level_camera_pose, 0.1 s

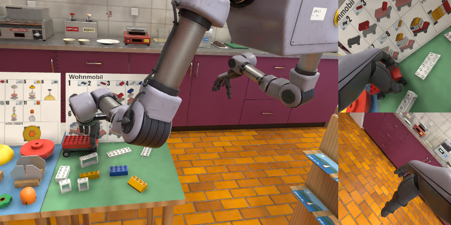R 314 448 1224, 0 100 0, -52 0 86, 96, tips 15 -12 123, 26 105 124, 5 106 125, -16 106 122, -40 102 103. L -253 531 817, 0 100 0, 17 0 -99, 48, tips 15 -15 125, 23 -79 125, 5 -76 123, -11 -40 66, -27 -38 60. Base. Camera 597, 3 43 90, 100 -7 0
R578612556500600500448500586096t500500500i500500500m500500500r500500500l500500500 L437633454500600500517500401048t500500500i500500500m500500500r500500500l500500500 B500500500

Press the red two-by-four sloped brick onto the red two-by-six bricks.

R579612556500600500448500586096 L438637452502600496517496401051m500495503
